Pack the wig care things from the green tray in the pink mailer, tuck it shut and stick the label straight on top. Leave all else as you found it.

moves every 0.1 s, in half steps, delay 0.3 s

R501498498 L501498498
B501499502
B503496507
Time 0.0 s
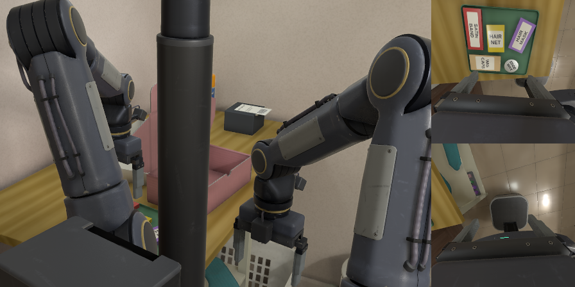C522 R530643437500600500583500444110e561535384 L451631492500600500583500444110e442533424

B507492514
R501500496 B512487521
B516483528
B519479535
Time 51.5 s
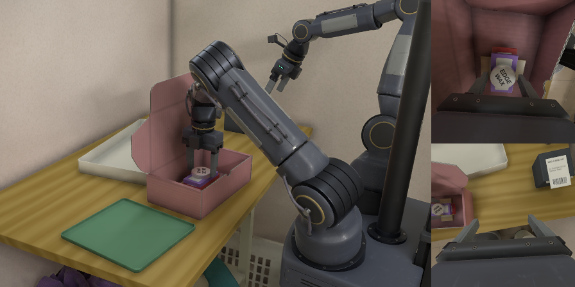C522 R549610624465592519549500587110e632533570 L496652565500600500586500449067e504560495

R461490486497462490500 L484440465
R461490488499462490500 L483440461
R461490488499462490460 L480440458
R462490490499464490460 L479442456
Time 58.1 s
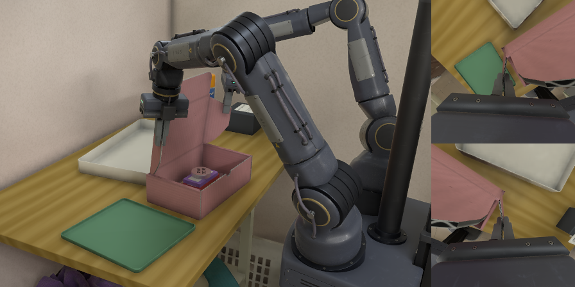C522 R513620603489599507490492599003e590538574 L470620533488599507593508537003e515542464

R501504475496540507500 L524504510509460502500
R499504475496540507500 L522504512508460500500
R497504476496540507500 L520504513510460499500
R495504476496540509500 L518504513510462499500
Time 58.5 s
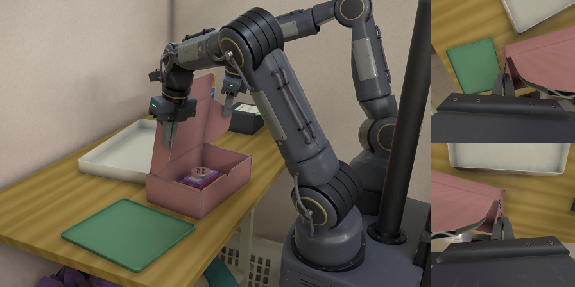C522 R513621598485598509523495597003e592536571 L475621535485598509575506565003e519539464

R498504478497536511500 L518504513511464501500
R508512479505522517500 L521512502514476513500
R520522482514508527500 L526522490517490524500
R528530482519500530500 L529530483519500530500
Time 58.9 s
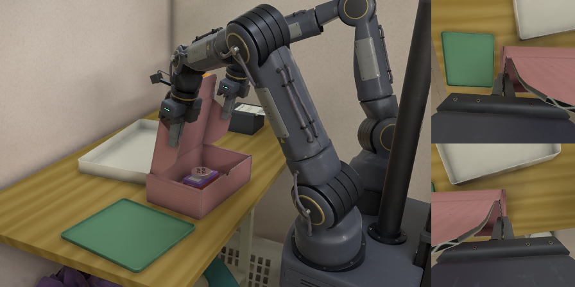C522 R513622594482598511551499586003e593534567 L478622538481598511554501584003e521538465

R527532484519498530500 L527532484520502532500
R523534487523494531500 L522534483518506534500
R522532489522492527519e497490438 L518532482513510532500
R516522491515492516500 L513522488508508521500
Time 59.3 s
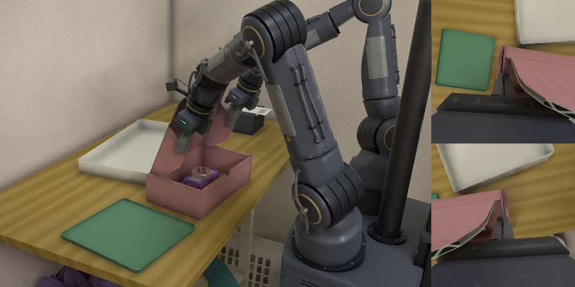C522 R516627590465591522556502583003e601532564 L483627536464591521547498588003e528535461

L507508496
hold
hold
hold
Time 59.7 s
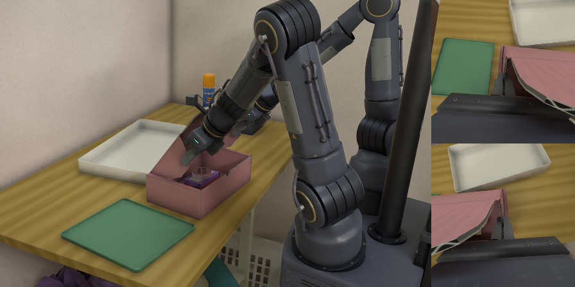C522 R520632589449581531552500585003e602530554 L486632533449581531552500586003e533533460

R504494499
R516476491499498498500
R530454481501494498540
R541432467504484493540
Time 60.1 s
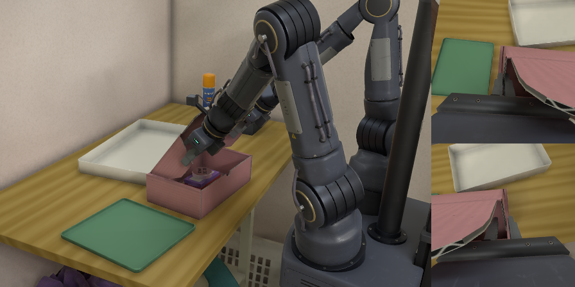C522 R520633589450581530552500586022e602530553 L486632534450581530552500585003e533533460

R544424458505476490540
R545418454507470488540
R542418450508466485540
R531424449510464483531
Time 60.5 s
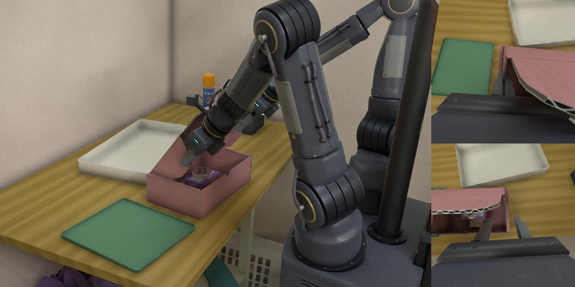C522 R526622584450582528545497589057e616529559 L486632534450581530552500585003e533533460

R521432450510464483500
R507448458508464483500
R495464468508464483500
R484476473508464485500
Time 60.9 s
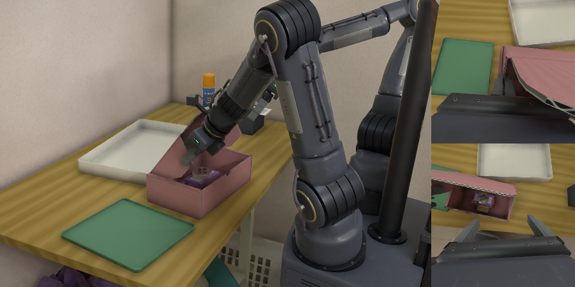C522 R533607574453585521522488597110e635534572 L486632534450581530552500585003e533533460

R480480473508466485500
R478480473508466485500
R478480473508464485500
R478480473508464485500
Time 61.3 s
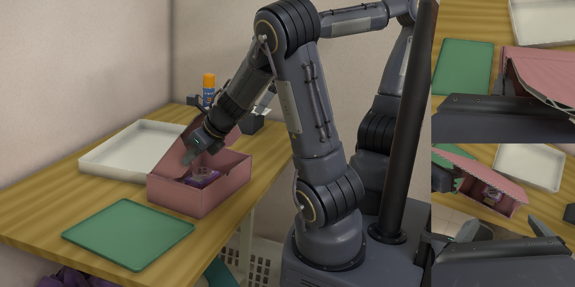C522 R532600568458589515495481598110e634534571 L486632534450581530552501585003e533533460

R478480475508466485500
R478480473508464485500
R478480475508464485500
R479484479508464485500
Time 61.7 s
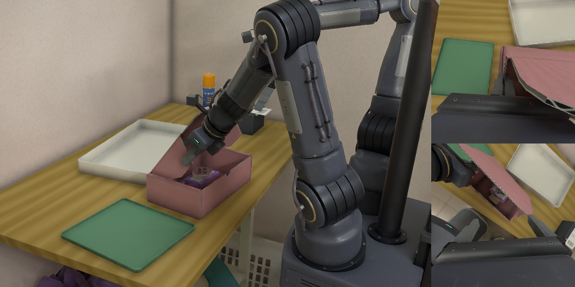C522 R527596563465593511469478592110e626531564 L486632534450581530552501585003e533533460

R480492481508466485500
R476516490508466485500
R473540501508466485500e444500472
R474560512508464485500
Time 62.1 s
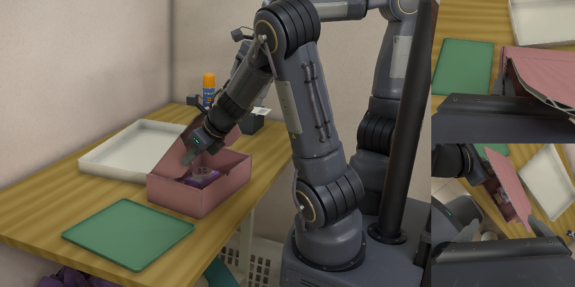C522 R522592558473596508444477580110e617529558 L486632534450581530552501585003e533533460

R475570515509466487500
R479562514507472490500
R486544510504480493500
R493522506
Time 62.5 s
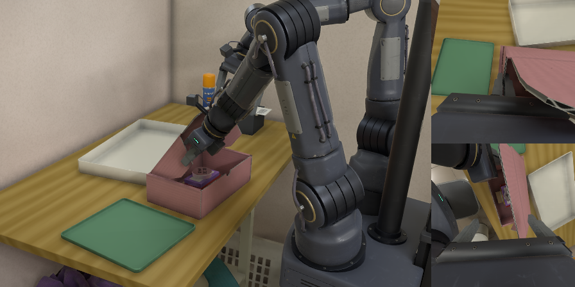C522 R517600558481598508426480564110e606529553 L486632534450581530552501585003e533533460

hold
R502500499500500500500
hold
R504500499 L502500499502500499519
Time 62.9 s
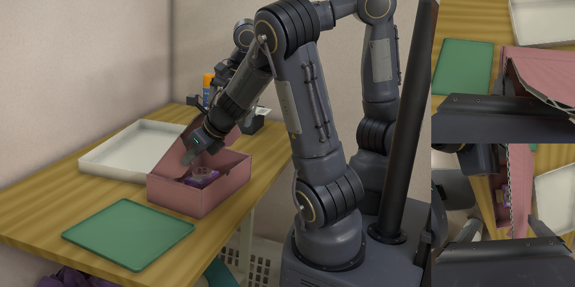C522 R513610561485599509416483552110e598530552 L486632533450581530552501585003e533533460

R510502497
R517506495500498500500 L504496499
R517506495 L514478492500500500500
R513504496 L525456480500502500540
R510502497 L528440459500514500540
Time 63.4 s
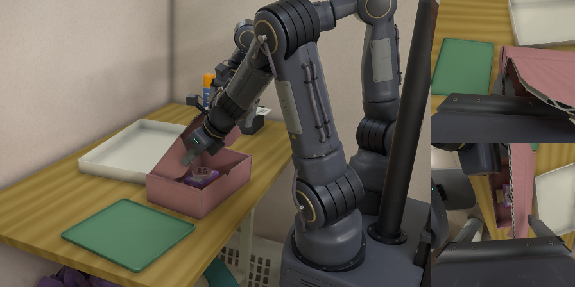C522 R514610560485599509416483551110e598530552 L486632533450581530552500585005e533533460

R507502496 L517438443500526500540
R505502496 L490452445500532500530
R505502496 L466464456500532500500
R509508495 L448476471500532500500
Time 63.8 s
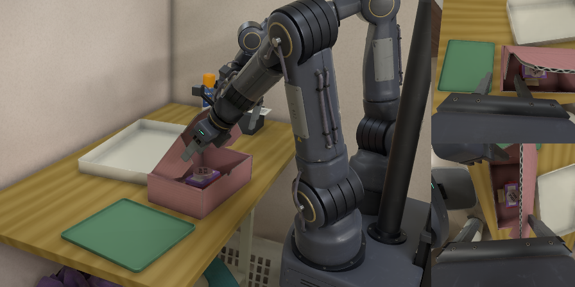C522 R516611560485599509415483551110e600530552 L490623528452581533557500582057e538532449

R521520488500500500500 L435482485500532500500
R532534480 L425488501500532500500
R546552472 L417494524499536502500
R555570467 L412502548499538502500
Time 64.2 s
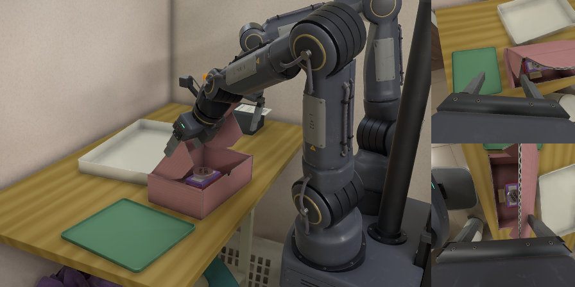C522 R518612559485598509416483551110e601530552 L483616519461581544574500567080e546533436

R555582467e504498486 L418510569501538502500
R550588471 L428516583500538500500
R538576479 L448524592500538500500
R523554487 L466530599501538502500
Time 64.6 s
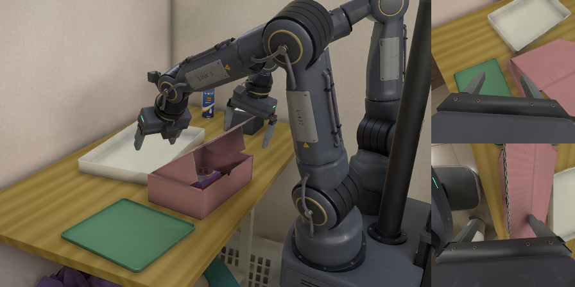C522 R525622554485598509416482551110e604529552 L467616524471581550587500550080e536533446

R508508498 L483538607502538501500
R490460507 L499544604502536501500
R470424519 L511550603501534502500
R458410527 L519552601501534502500
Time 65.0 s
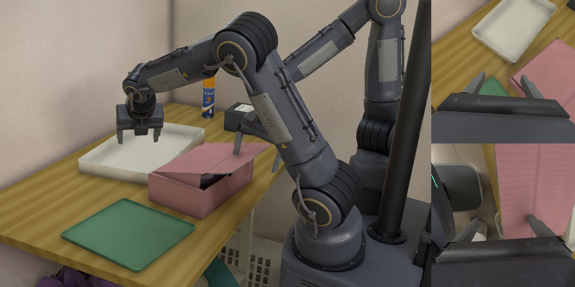C522 R533638549485598509416482551110e602529549 L454622544487581557598500522080e516541461

R444406537 L523556602500534500500
R441414540 L528556596500532500500
R445430535e471504494 L533558592500532500500
R460448526 L538560587502532501500
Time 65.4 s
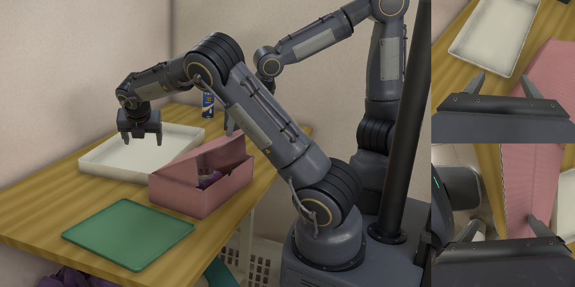C522 R526623554485599509416483551110e605529552 L455633566502581559600500497080e503553475

R479472512 L536550567502526501500
L532536545501520502500
L521518521500512500500
hold
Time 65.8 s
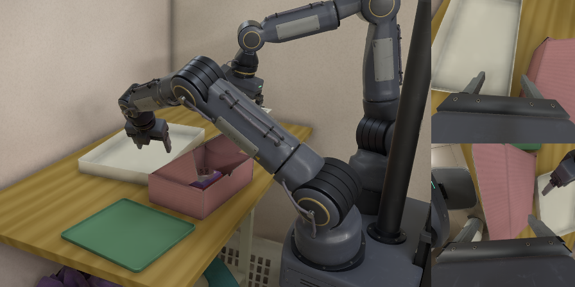C522 R516610560486599509415483551110e600530552 L462645584515581557597500474080e496567490

L502498499
hold
hold
hold
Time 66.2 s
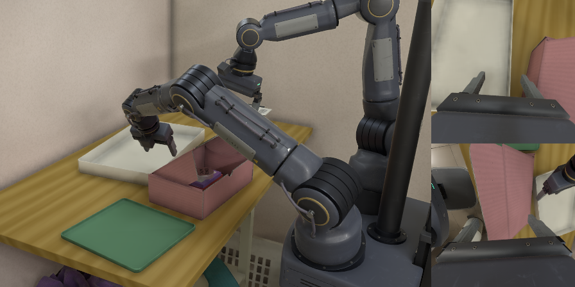C522 R515609560485599509415483551110e600530552 L465649589520581556594500467080e494573495

R502510501505500509500 L511512495
R501524502511500516500 L522524489
R492538509515500525500 L525526486
R481548514519500530500 L519516488
R474552518519500530500 L510508491
R473548514516500527500
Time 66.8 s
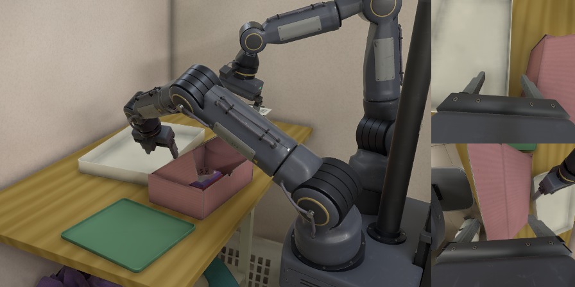C522 R515612561480597512417477550110e602529552 L467651588520581556594500467080e494573495

R486544508512500519500
R499540502508500514500
R499530502507500510500
R488520508504500507500
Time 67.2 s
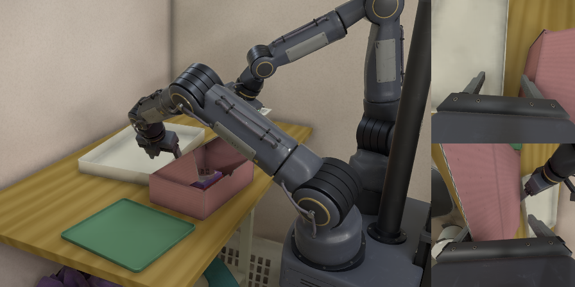C522 R510622564461589523424455546110e600529547 L469654586519581556595500467080e494572493

R473502516 L508500500
R464494525
R458506527508502512500
R458526529515502523500
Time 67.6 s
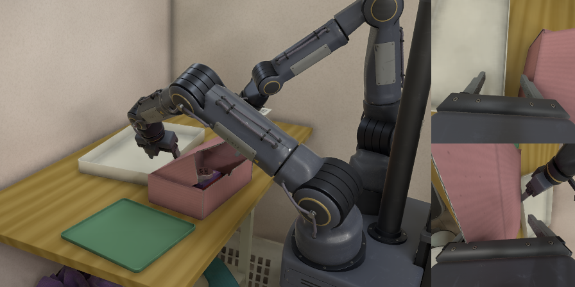C522 R510628564455585527427447543110e598530542 L468653587519581556595501468078e494572493

R463532523515500525500
R475518515511500518500
R502496499503500503500
R529476483495502489500
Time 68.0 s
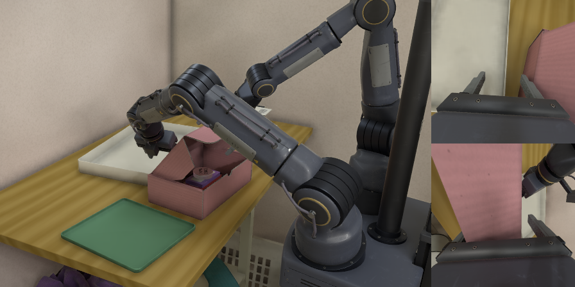C522 R503629568449580531431440541110e592532538 L468653587519581556594500467079e494572493

R547456474485502477500
R556446469480500468500
R556438469477500465500
R549436469477500465500
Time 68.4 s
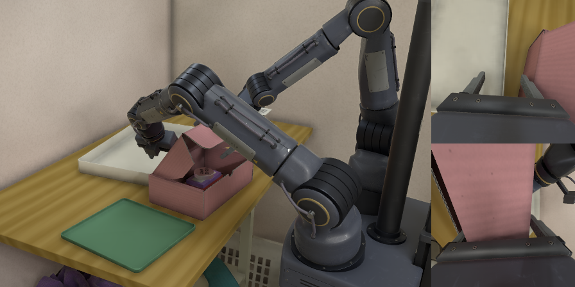C522 R502630568446577533434437540110e591532534 L469653586520581556594500467080e494572493

R538430474479500464500e517500529
R528422482479498464467e498502515
R499420498480498468500
R471424517481500470500
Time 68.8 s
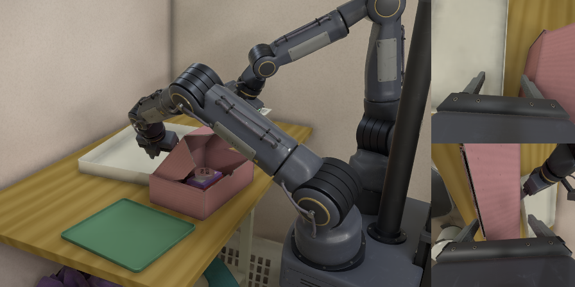C522 R512618563465591521422459547110e603529551 L469654587520581556594500467080e494572493

R456456527485500477500
R457484525489500484500
R475500515493500492500
hold
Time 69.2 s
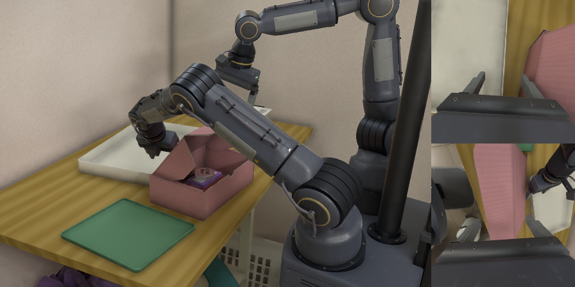C522 R512603563487599509416484551094e597530552 L469654587519581556594500467080e494572493

hold
hold
hold
hold
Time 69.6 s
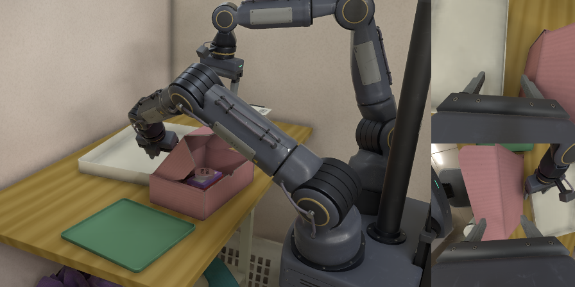C522 R506602566494600504415493552077e587534553 L469654587520581556594500467080e494572493

hold
L502500501
hold
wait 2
R510520493
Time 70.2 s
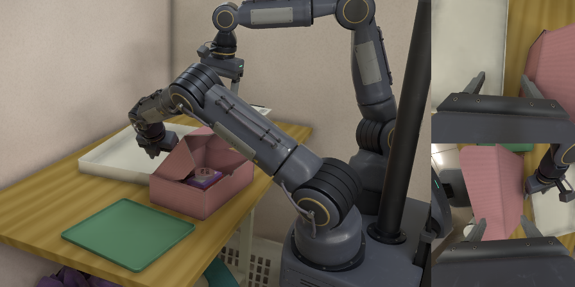C522 R506601566494600504415493552077e587534553 L469654587520581556594500467080e494572493

R518544489
R523556485
R523554485
R523554485
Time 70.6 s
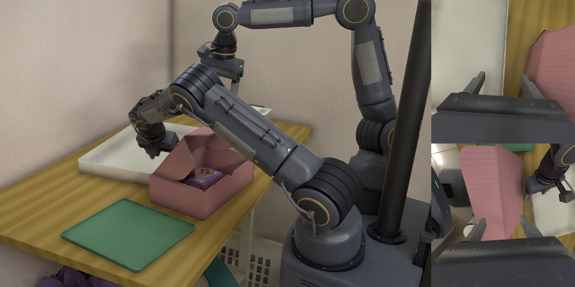C522 R506603566494600504415493552077e587533553 L469654587520581556594500467080e494572494

R523554485
R523554485e497500490
R521556488
R511556495503500503500
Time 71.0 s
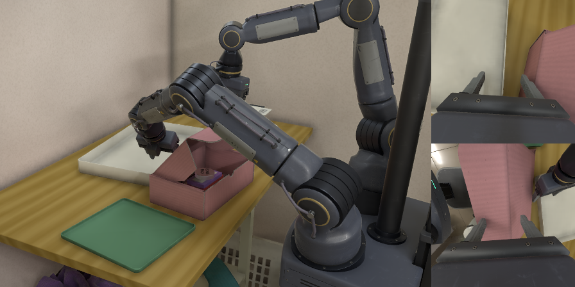C522 R510613563494600504415493552077e589533553 L469654587520581556594500467080e494572494

R497552503505500509500
R475540515508500514500
R462528526511500518500
R467530522511500516500
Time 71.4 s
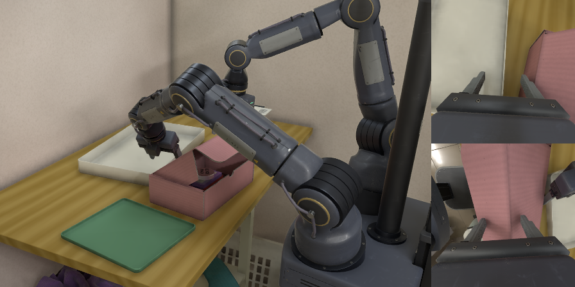C522 R514626561494600504415493552077e589533551 L469654587519581556594500467080e494572494

R484538511508500512500
R502542499505500509500
R511536495504500505516
R514522492496500495500
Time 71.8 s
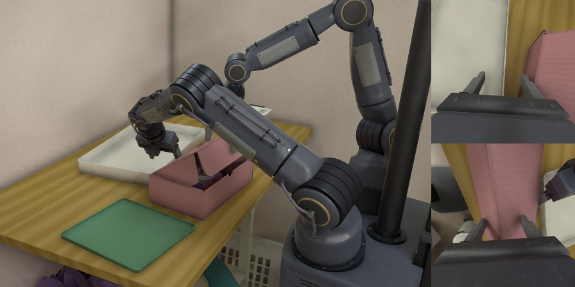C522 R509633564484598510416481551077e585534550 L469654587519581556595500467080e494572494

R514512492489500482500
R514504492485500477500
R516504491488500479500
R518512489492500486500
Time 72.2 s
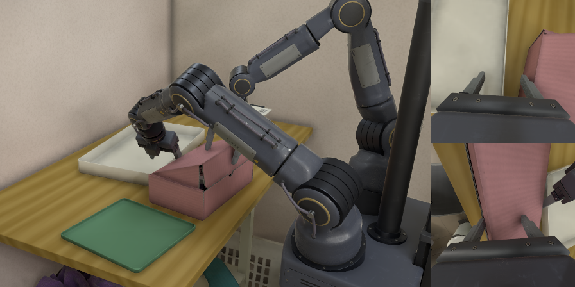C522 R510640563482598511416478551087e583535549 L469654587519581556594500467080e494572494

R516520491
R512522492499500498500e490504493
R509520495501500502500e491504490
R507520496504500505500
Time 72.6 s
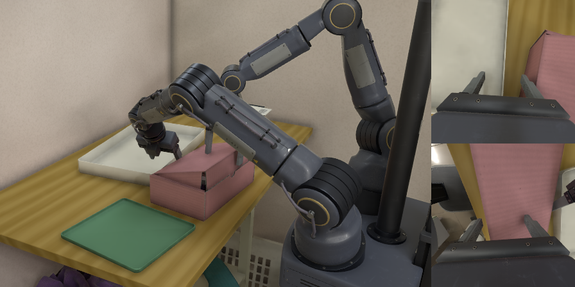C522 R512641562494600504415493552093e579537552 L469654587520581556594500467080e494572494

R507524496507500508500
R505524496507500510500
R503520497507500510500
R502516499505500509500
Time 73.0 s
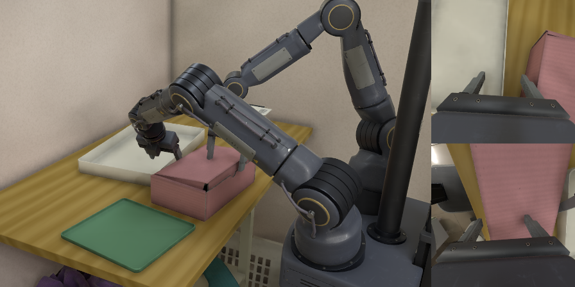C522 R513646561492600505415491552093e578537551 L469654587520581556594500467080e494572494

R502512499504500507500
hold
hold
R504504499500500500500
